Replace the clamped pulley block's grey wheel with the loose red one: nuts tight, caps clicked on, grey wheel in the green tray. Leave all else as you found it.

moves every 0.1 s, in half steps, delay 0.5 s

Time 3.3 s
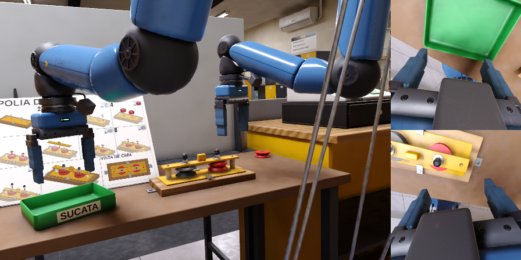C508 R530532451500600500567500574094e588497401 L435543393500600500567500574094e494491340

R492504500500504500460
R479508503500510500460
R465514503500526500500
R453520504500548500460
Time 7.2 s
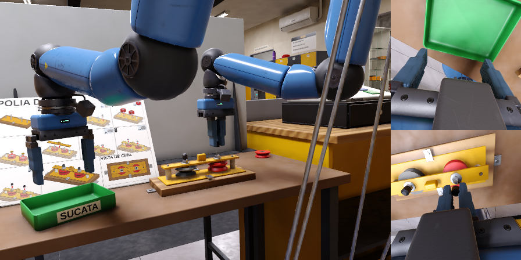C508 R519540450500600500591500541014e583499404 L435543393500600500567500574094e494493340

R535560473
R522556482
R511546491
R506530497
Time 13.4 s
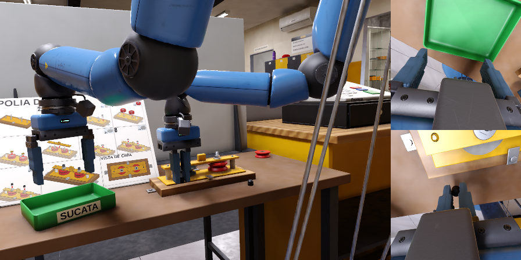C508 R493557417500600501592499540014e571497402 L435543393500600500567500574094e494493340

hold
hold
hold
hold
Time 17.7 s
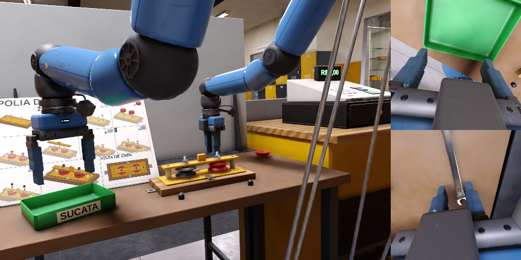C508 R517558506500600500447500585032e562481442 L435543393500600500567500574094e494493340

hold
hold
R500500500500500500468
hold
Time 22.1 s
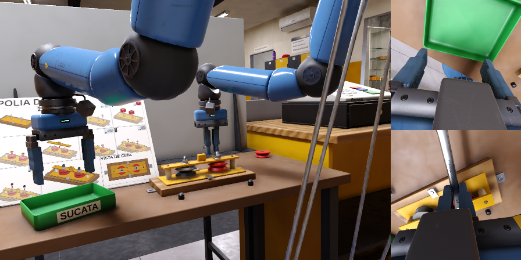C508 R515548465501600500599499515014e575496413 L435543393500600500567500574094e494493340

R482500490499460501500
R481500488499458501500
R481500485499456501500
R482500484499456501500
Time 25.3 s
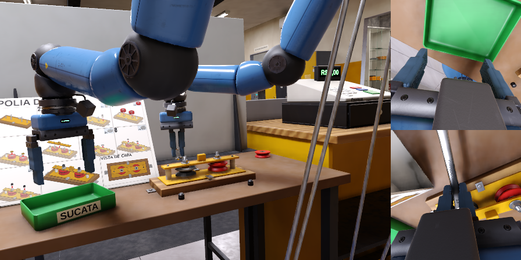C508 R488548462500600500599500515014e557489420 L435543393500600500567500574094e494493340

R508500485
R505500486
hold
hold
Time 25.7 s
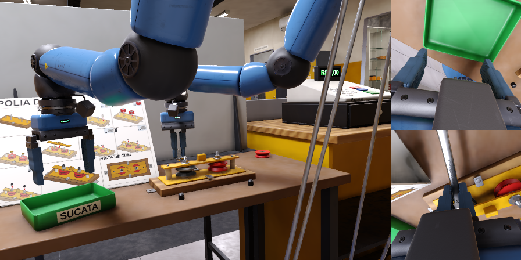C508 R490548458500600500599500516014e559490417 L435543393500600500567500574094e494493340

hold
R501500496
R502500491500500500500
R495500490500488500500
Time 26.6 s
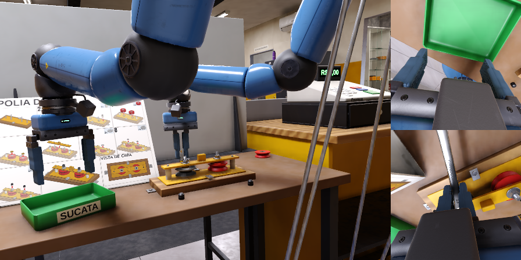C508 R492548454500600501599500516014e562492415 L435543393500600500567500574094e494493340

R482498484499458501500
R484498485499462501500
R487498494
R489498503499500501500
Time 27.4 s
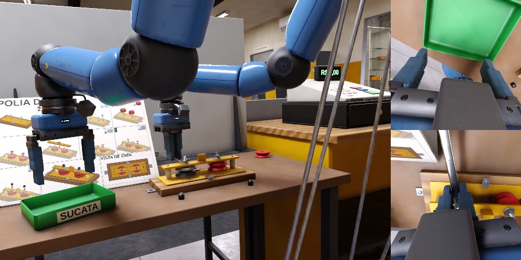C508 R486548451500600501577499564014e558490415 L435543393500600500567500574094e494493340

hold
R503498500
hold
hold
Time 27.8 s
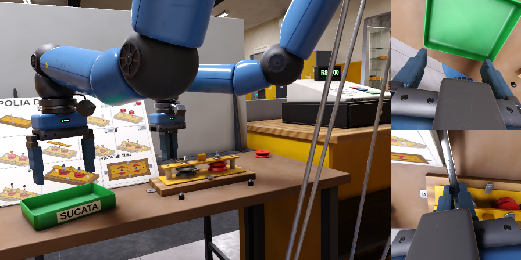C508 R482548453500600500576500564014e554488417 L435543393500600500567500574094e494493340

hold
R501500501
hold
hold
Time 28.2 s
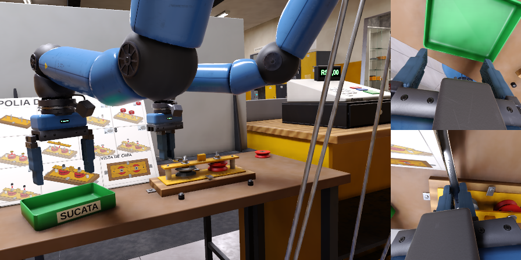C508 R481548454499600500577500564014e553487417 L435543393500600500567500574094e494493340

hold
R500492500
R500482500
R500472500
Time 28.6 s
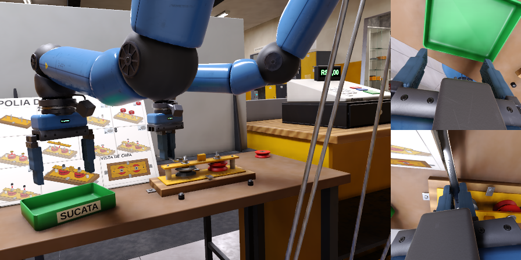C508 R481548454499600500577500564014e553488418 L435543393500600500567500574094e494493340

R503468503500496500500
R515476519500474500500
R532490539500450500500
R544510559500430500500
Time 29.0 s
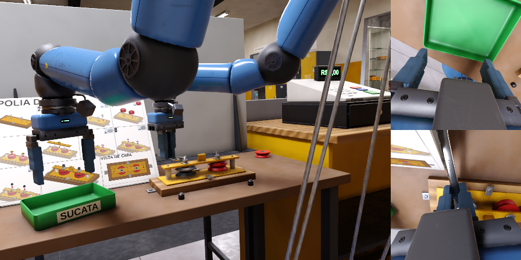C508 R481547454499600500577500564014e553488418 L435543393500600500567500574094e494493340

R552528571501418499500
R552534577501414499500
R551532578500416500500
R551532578500420500500
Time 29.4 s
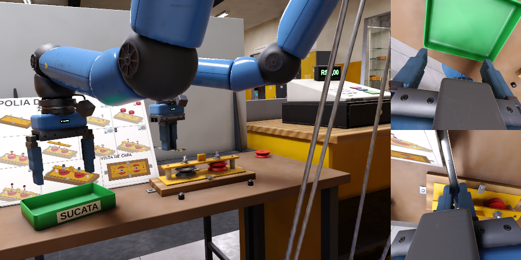C508 R484542457499600500567500574014e554488418 L435543393500600500567500574094e494493340

R551532575503424500500
R551532575503430500500
R549532577501440501500
R548532575501460501500
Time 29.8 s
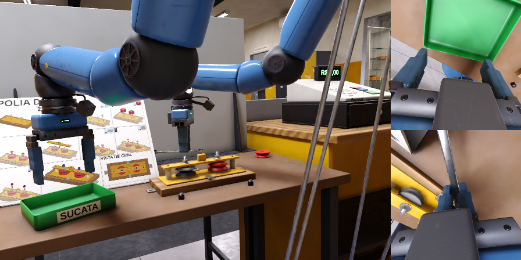C508 R495548473500600499511501599014e558488423 L435543393500600500567500574094e494493340

R545528570500478500500
R537524558
R528520541
R514518521503500500500
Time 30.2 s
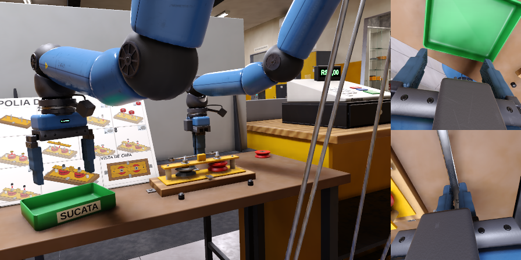C508 R506556490500600499457500590014e560486431 L435543393500600500567500574094e494493340

R503514506
R499508499
R499504499500500500518
hold
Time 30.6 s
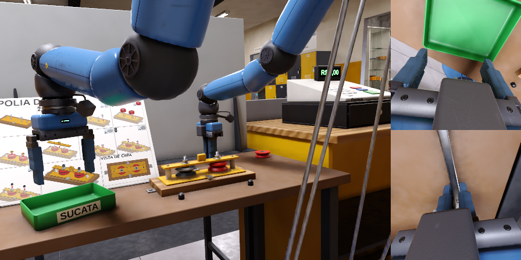C508 R515562504500600499444501583014e560480442 L435543393500600500567500574094e494493340

hold
hold
hold
hold
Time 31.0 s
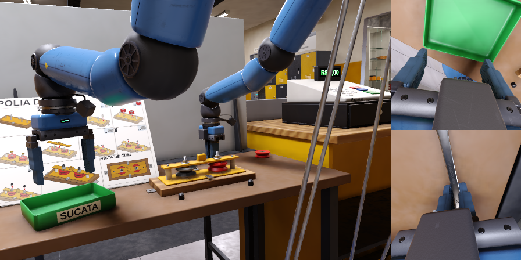C508 R516565506500600500444500583014e559478445 L435543393500600500567500574094e494493340

hold
hold
hold
R501482499
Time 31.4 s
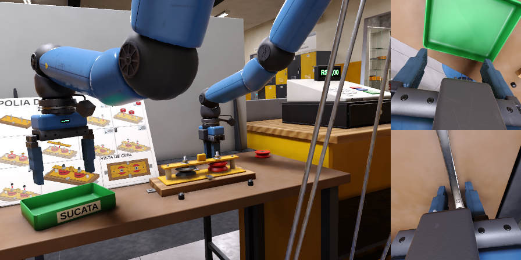C508 R516565506500600500444500583032e559478445 L435543393500600500567500574094e494493340

R501466499500504500493
R502464489500528500500
R500466476500554500500
R501470460500578500500
R501470448500596500500
R501472439500604500500
R502474438499606499500
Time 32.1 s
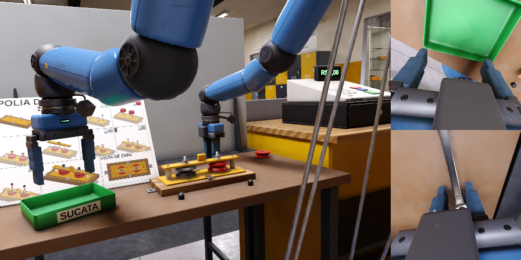C508 R516561506500600500445500584032e561480443 L435543393500600500567500574094e494493340

R502478438497606500500
R501478439499606501500
R501480439500606500500
R502480438499606499500
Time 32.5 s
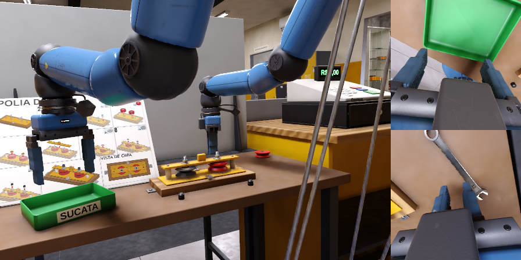C508 R516554498499600501498499600025e565487434 L435543393500600500567500574094e494493340

R501480436497604500500
R501482436500604500500
R502484438500606500500
R502482438499606501500
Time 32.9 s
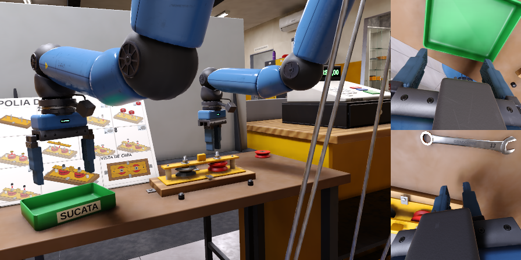C508 R517549484499600501571500570025e570492424 L435543393500600500567500574094e494493340

R501484439499606501500
R501486442499602499500
R502490453499586499500
R502496464500566500500
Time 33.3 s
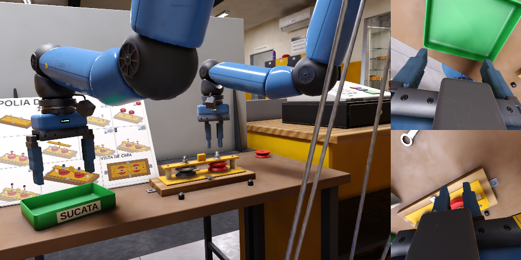C508 R517544470500600501600500497025e574496415 L435543393500600500567500574094e494493340

R502512480500538500500
R500524494
R500530500
R500532500
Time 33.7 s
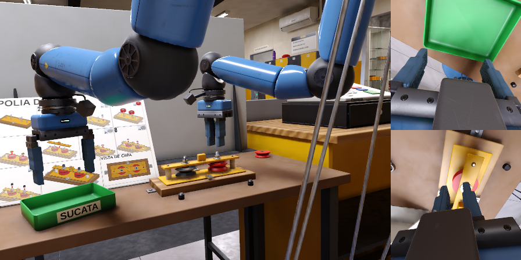C508 R517541457500600501567500426025e579498408 L435543393500600500567500574094e494493340

R500524500
R500512500500500500475
hold
R500500500
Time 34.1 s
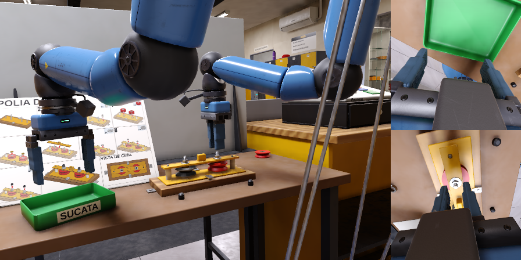C508 R517543452501600501541500409025e581498406 L435543393500600500567500574094e494493340

R500500500
hold
hold
hold
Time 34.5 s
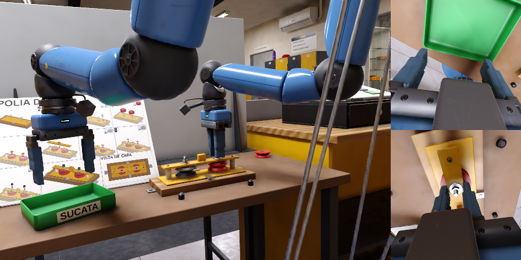C508 R517548452501600500541500409025e581498405 L435543393500600500567500574094e494493340

hold
hold
hold
R501500499
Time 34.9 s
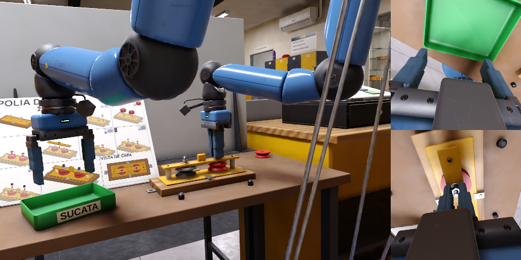C508 R517548452501600500541500409013e581498405 L435543393500600500567500574094e494493340

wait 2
R501500499499452501500
R501500499499404501500
R501500499500388500500
R501500499500388500500
R500500497500388500500
R500500497500386500500
R500500497500386500500
R499500499500386500500
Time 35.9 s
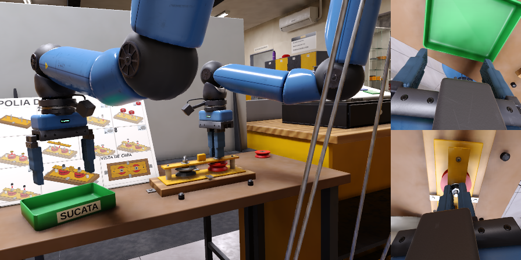C508 R517548452500600500571500429012e582498405 L435543393500600500567500574094e494493340

R499500499499386499500
R499500499499386499500
R499500499500386500500
R499500499500388500500
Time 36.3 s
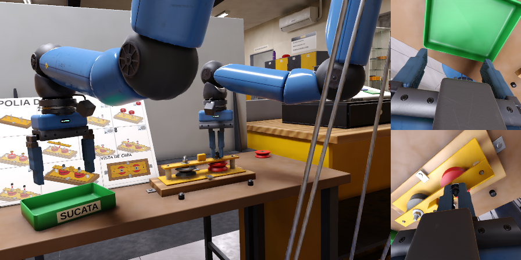C508 R518548452500600501600500508013e582498405 L435543393500600500568500574094e494493340

R499500499500388500500
R500500497499386501500
R498500496499386501500
R498500496500386500500
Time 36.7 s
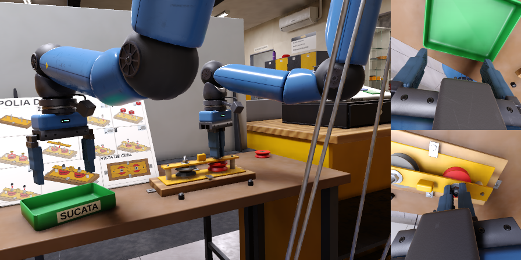C508 R518548452500600500557500582013e582498405 L435543393500600500567500574094e494493340

R498500496500386500500
R498500496500386500500
R498500496499386499500
R498500496499386499500
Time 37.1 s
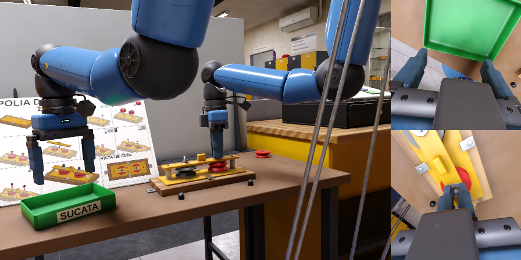C508 R518548452500600500475500597013e582498405 L435543393500600500567500574094e494493340

R498500496497386500500
R500500497499394501510
R501500496499436501500
hold
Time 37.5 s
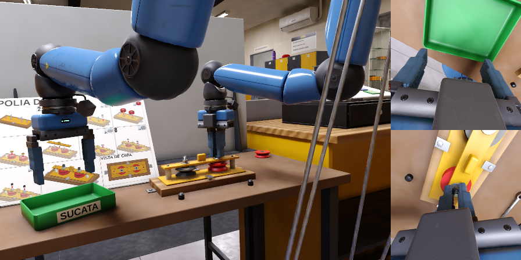C508 R518548452500600500410500543013e582498405 L435543393500600500567500574094e494493340

R501500496499496499500
hold
hold
R499498501499510501500
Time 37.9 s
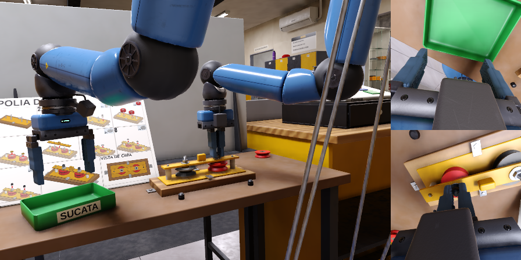C508 R517548452500600500408500460013e582498405 L435543393500600500567500574094e494493340

R499498501500550500500
R500500500500592500500
R500500500500610500500
R500500500500614500500
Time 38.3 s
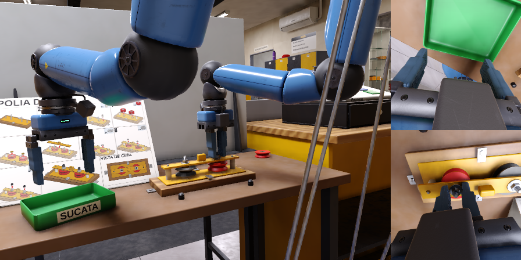C508 R518548452501600500413501451023e582498405 L435543393500600500567500574094e494493340

R500498500500614500500
R501500499500614500500
R500500500501612499500
R500500500501612499500
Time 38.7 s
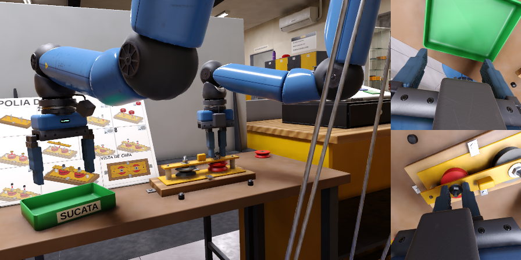C508 R517548452500600499401500486023e582498405 L435543393500600500567500574094e494493340

R500498500500614500500
R500498500500614500500
R500500500500614500500
R500500500500614500500
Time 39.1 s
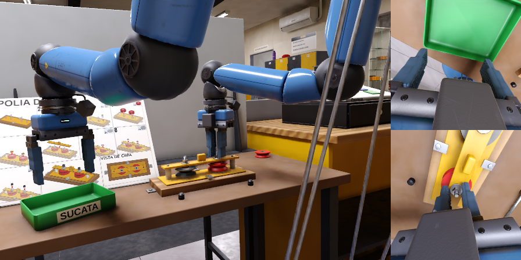C508 R517548452499600499426500567023e582498405 L435543393500600500567500574094e494493340

R500500500500612500500
R500500500500612500500
R500500500500614500500
R500498500500614500500
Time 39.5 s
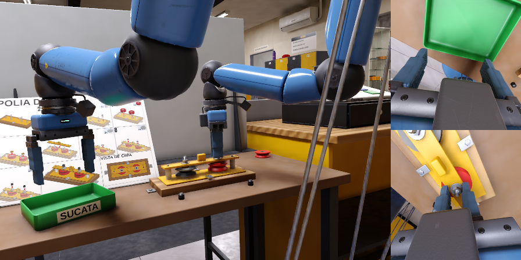C508 R517548452500600500503500600023e582498405 L435543393500600500567500574094e494493340

R501498499500614500500
R501500499501614501500
R500500500500614500500
R500500500500612500500
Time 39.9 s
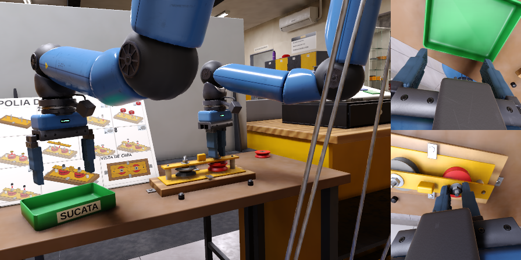C508 R517548452500600500578500562023e582498405 L435543393500600500567500574094e494493340

R500500500500612500500
R500500500500614500500
R500498500500614500500
R501498499500606500478
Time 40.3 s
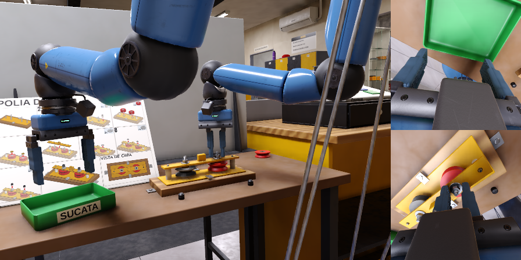C508 R518548452500600500598500479023e582498405 L435543393500600500567500574094e494493340

R501500499500564500500
R500500500500522500500
hold
hold
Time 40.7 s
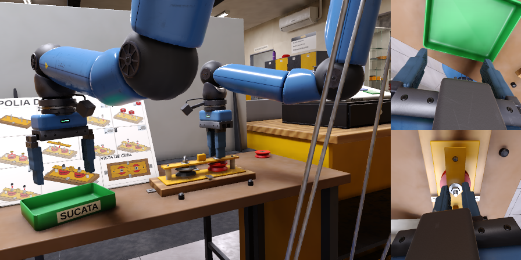C508 R517548452500600500547500412023e582498405 L435543393500600500567500574094e494493340

hold
R500500497500492500500
R500500497500450500500
R500500497500406500500
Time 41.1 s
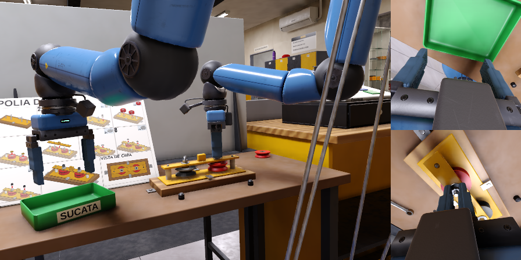C508 R517548452500600500498500400013e582498405 L435543393500600500567500574094e494493340

R500500497500388500500
R500500497500386500500
R500500497500386500500
R500500497499384499500
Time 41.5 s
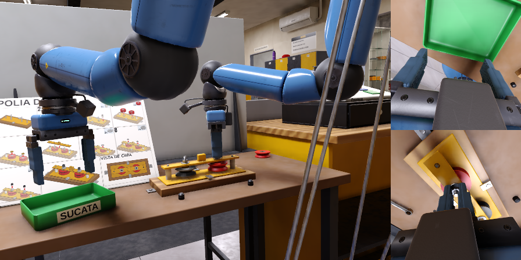C508 R517548452500600500505500400013e582498405 L435543393500600500567500574094e494493340

R500500497499384499500
R500500497500384500500
R500500497499384501500
R500500497499384499500
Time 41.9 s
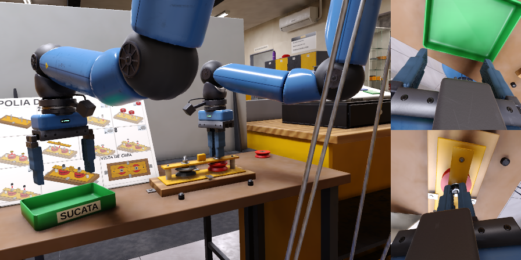C508 R517548452500600501577500436013e582498405 L435543393500600500567500574094e494493340

R500500497499384499500
R500500497500384500500
R500500497500386500500
R500500497499386499500
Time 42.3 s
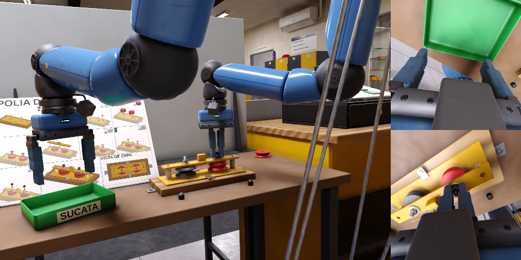C508 R518548452500600501598500518013e582498405 L435543393500600500567500574094e494493340

R500500497499384499500
R500498497499384501500
R500498497499384501500
R500498497500384500500
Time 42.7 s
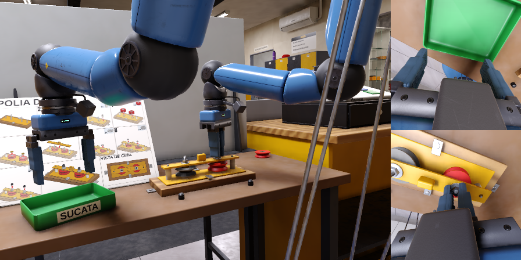C508 R518548452500600501549499587013e582498405 L435543393500600500567500574094e494493340

R500498497500384500500
R500498497500384500500
R500498497500384500500
R500498497500386500500
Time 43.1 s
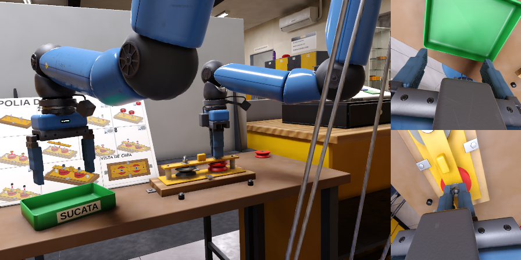C508 R518548452499600500465500594013e582498405 L435543393500600500567500574094e494493340

R500498497500386500500
R500498497499392499510
R500498497499432499500
R500500497500476500500
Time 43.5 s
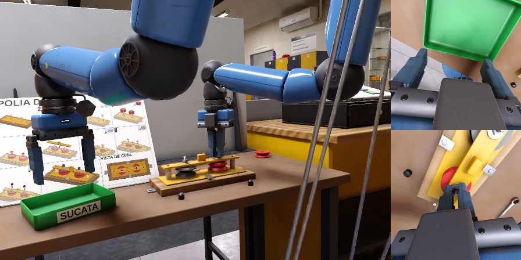C508 R518548452500600500406500533013e582498405 L435543393500600500567500574094e494493340

hold
hold
R500498500
hold
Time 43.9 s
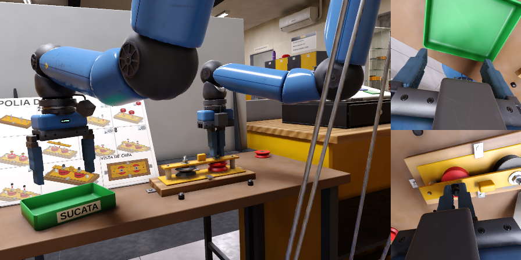C508 R517548452501600500410500456013e582498405 L435543393500600500567500574094e494493340

hold
hold
R501500499500548500500
R501500499500596500500
R500500500500612500500
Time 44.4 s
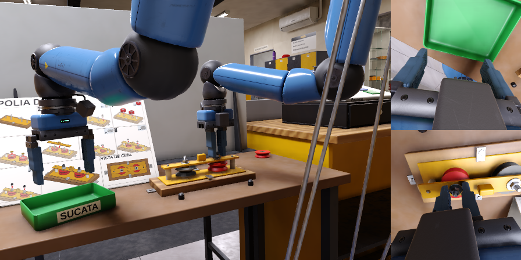C508 R517548452500600500412500452023e582498405 L435543393500600500567500574094e494493340

R500498500500614500500
R500498500500614500500
R500500500500612500500
R500500500500612500500
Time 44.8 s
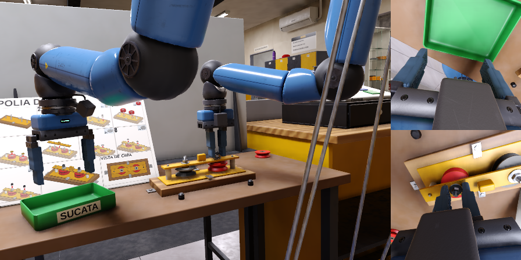C508 R518548452500600500403500476023e582498405 L435543393500600500567500574094e494493340

R500500500500614500500
R500500500500614500500
R500500500500614500500
R500500500500614500500
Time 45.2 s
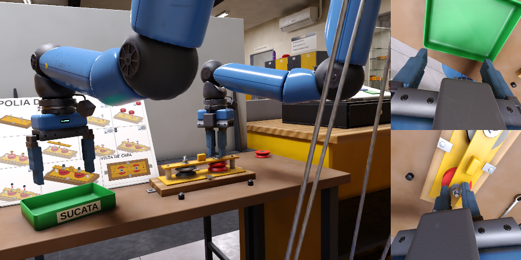C508 R517548452500600500419500558023e582498405 L435543393500600500567500574094e494493340

R500498500500614500500
R500498500500612500500
R500500500500612500500
R500500500500614500500
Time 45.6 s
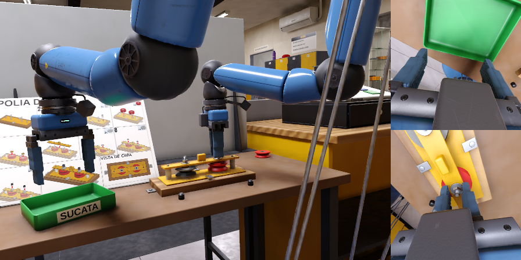C508 R517548452500600500492500600023e582498405 L435543393500600500567500574094e494493340

R500498500500614500500
R500498500500614500500
R500500500500612500500
R501500499500612500500
